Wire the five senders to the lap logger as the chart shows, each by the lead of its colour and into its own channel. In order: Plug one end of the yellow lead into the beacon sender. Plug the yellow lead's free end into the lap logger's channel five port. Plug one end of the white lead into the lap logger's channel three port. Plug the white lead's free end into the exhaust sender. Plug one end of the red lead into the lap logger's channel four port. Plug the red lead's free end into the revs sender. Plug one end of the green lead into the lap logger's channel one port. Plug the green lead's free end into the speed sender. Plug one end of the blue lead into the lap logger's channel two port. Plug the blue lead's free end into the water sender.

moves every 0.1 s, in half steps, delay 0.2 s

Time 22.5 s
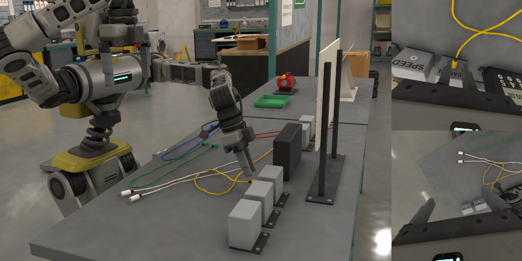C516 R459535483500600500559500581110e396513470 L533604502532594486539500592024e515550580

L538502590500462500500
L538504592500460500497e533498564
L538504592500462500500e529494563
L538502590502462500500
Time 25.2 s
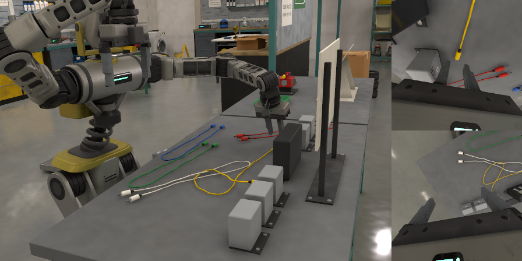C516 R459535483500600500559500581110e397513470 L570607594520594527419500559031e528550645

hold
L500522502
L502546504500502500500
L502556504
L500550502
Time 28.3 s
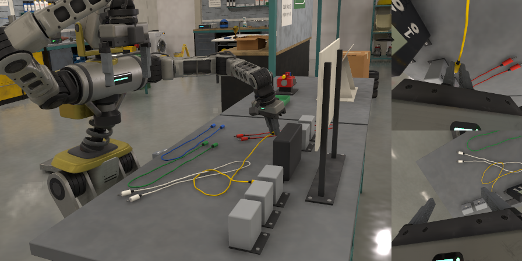C516 R459535483500600500559500581110e397513470 L566605586528594519444500583012e529549644

L467498434500534500500
L467498430498536500500
L467498430498536500500
L465496430500536500500e506492458
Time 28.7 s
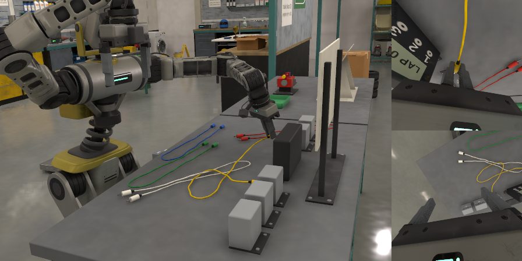C516 R459535483500600500559500581110e397513470 L561604576531594514461500592012e530549639

L465496428500538500500
L465496428500538500500
L465498428498536500500
L465498430500536500500
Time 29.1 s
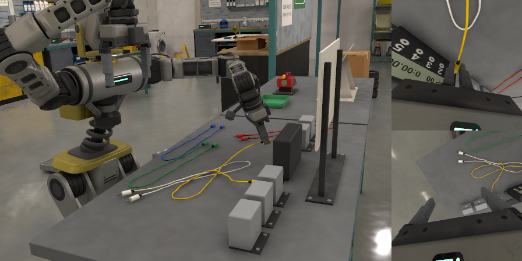C516 R459535483500600500559500581110e397514470 L554604560534594504488500599012e531549630

L465498428500536500500
L467500430500536500500
L479514441500536500500
L490528452498532500500e495510472
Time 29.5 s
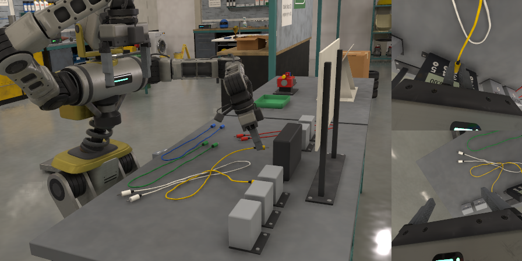C516 R459535483500600500559500581110e397514470 L545603542534594494519500598012e530549617

L503536470498524500500e497512484
L511534486498516500500e498514494
L508522496500508500500e500508504
hold
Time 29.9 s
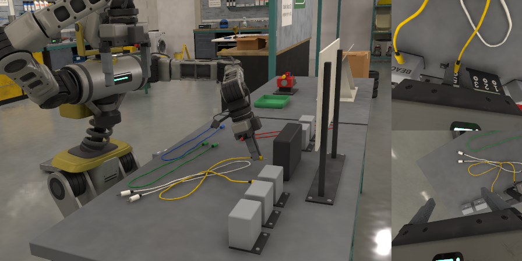C516 R459535483500600500559500581110e397513470 L544608534532594487538500592012e529551613

L500500500500500500500
hold
L500500502
L502500504
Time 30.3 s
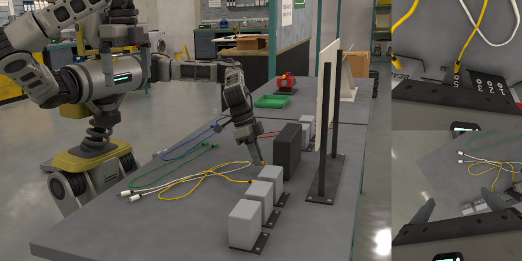C516 R459535483500600500559500581110e397513470 L545611533531594486542500591012e529552613

L506500508
L512500507
L514498505
L512500501
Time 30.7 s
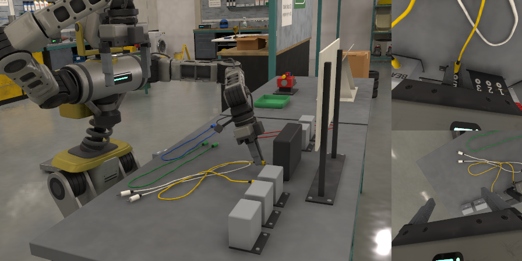C516 R459535483500600500559500581110e397513470 L545611534531594486542500591012e530552614

L512500497
L512500493
L514500493
L514500493
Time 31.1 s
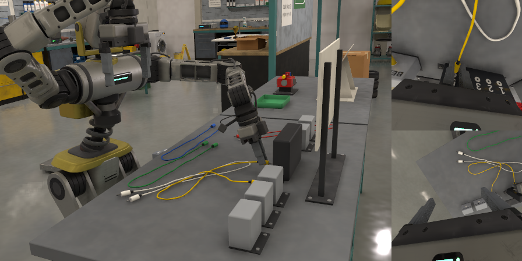C516 R459535483500600500559500581110e397513470 L548611534531594486542500591012e530552614

L514500493
L516500493
L516500491
L518500491
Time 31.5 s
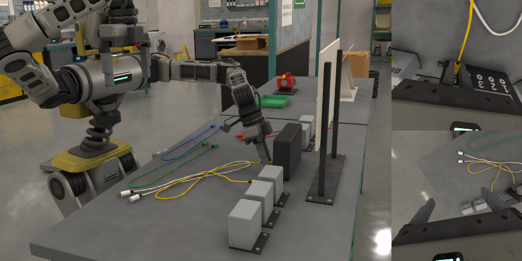C516 R459535483500600500559500581110e397513470 L551611533531594486542500591012e529553612

L520500491
L516500493
hold
hold
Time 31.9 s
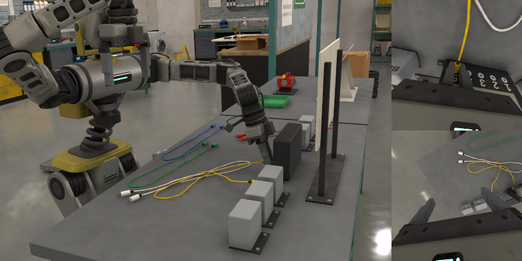C516 R459535483500600500559500581110e397513470 L552611532530595487542500591012e529553611

L508500496
L502500498
L498500500
L496500502
hold
